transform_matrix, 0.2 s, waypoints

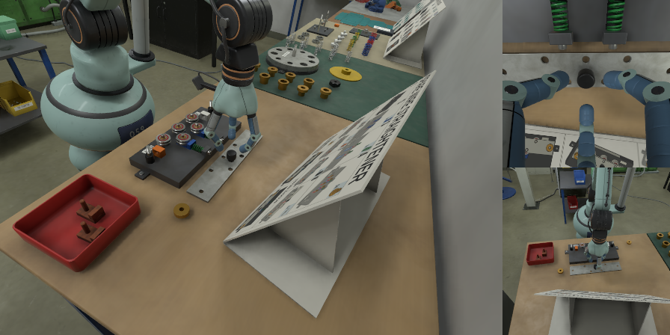R 438 -82 60, 0 -1 -100, 50 87 -1, 42, tips 0 -29 147, 25 15 147, -25 15 147. Base. Camera 650 -495 423, -26 68 -68, 88 45 12
matrix: -0.865 0.502 -0.003 0.438 0.502 0.865 -0.005 -0.082 0.000 -0.006 -1.000 0.060; gripper: 0.042; thumb: 0.000 -0.029 0.147; index: 0.025 0.015 0.147; middle: -0.025 0.015 0.147
base: 0.000 0.000 0.000

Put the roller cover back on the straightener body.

matrix: -0.863 0.506 0.000 0.438 0.506 0.863 -0.006 -0.081 -0.003 -0.005 -1.000 0.059; index: 0.026 0.015 0.147
